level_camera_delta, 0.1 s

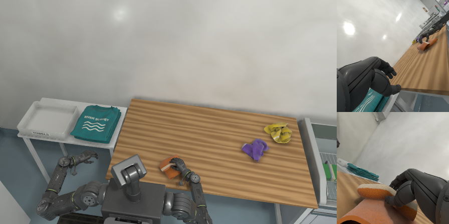R 73 1592 1048, -64 58 51, -23 -77 60, 18, tips 12 23 105, 17 53 106, 4 53 106, -11 54 102, -23 57 92. L -430 1526 1028, 47 82 33, -67 58 -47, 24, tips 12 -21 104, 18 -58 105, 3 -58 105, -11 -58 102, -23 -60 92. Base. Camera 1651, 2 72 69, 100 -3 0

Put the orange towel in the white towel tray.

R499503502500500500482t500503500i500495500m500495500r500495500l500494500 L500500500t500500500i500500500m500500500r500501500l500500500 B500500500
